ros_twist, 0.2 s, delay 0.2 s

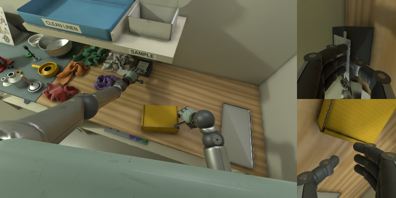R 446 -145 135, 40 11 -91, 73 56 39, 25, tips 0 -22 145, 23 21 146, 0 21 146, -23 21 147. L 791 177 80, 87 -32 -37, -35 12 -93, 0, tips 0 11 145, 23 -7 147, 0 -7 147, -23 -7 147. Base. Head 8 59. Camera 121 10 838, 51 8 -86, 15 -99 0

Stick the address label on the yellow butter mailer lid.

right_twist: {linear: {x: 0.000, y: 0.000, z: 0.000}, angular: {x: 0.00, y: 0.00, z: 0.00}}
right_gripper: {position: 0.026}
right_thumb: {thumb_x: 0.000, thumb_y: 0.000, thumb_z: 0.000}
right_index: {index_x: 0.000, index_y: 0.000, index_z: 0.000}
right_middle: {middle_x: 0.000, middle_y: 0.000, middle_z: 0.000}
right_ring: {ring_x: 0.000, ring_y: 0.000, ring_z: 0.000}
left_twist: {linear: {x: 0.000, y: 0.000, z: 0.000}, angular: {x: 0.00, y: 0.00, z: 0.00}}
left_gripper: {position: 0.000}
left_thumb: {thumb_x: 0.000, thumb_y: -0.030, thumb_z: -0.017}
left_index: {index_x: 0.000, index_y: 0.017, index_z: -0.008}
left_middle: {middle_x: 0.000, middle_y: 0.008, middle_z: -0.005}
left_ring: {ring_x: 0.000, ring_y: 0.016, ring_z: -0.010}
cmd_vel: {linear: {x: 0.000, y: 0.000}, angular: {z: 0.00}}
head: {pan: 0.00, tilt: 0.00}
